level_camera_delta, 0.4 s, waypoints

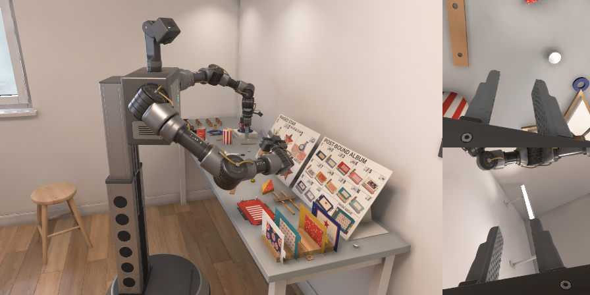R 212 443 1428, -23 -34 91, -92 -24 -32, 32. L 171 634 1998, -1 100 -1, -5 -1 -100, 37. Base. Camera 731, 0 34 94, 100 -1 0

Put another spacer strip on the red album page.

R500500500500500500500 L514548584501484500500 B500500500
